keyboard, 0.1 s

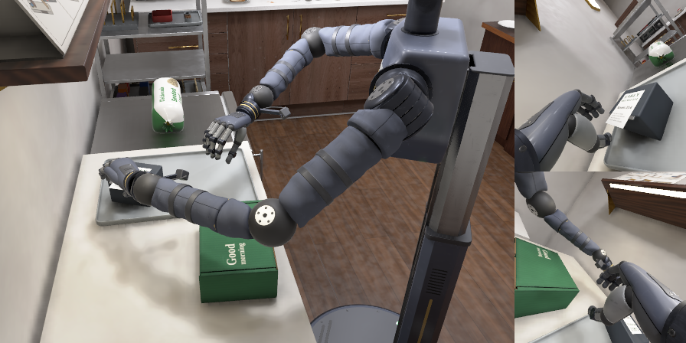R -87 665 1095, -34 79 -51, -46 -61 -64, 46, tips 15 16 124, 21 77 125, 4 77 125, -13 78 121, -28 80 109. L -352 720 1045, -40 81 43, 47 58 -66, 39, tips 15 -20 125, 21 -74 125, 4 -74 125, -12 -74 122, -28 -76 109. Base. Camera 833, 0 54 84, 100 -1 0

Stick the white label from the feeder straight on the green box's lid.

R> d2 r1 w2 q5 L> a2 f4 s1 k1 e3 j4
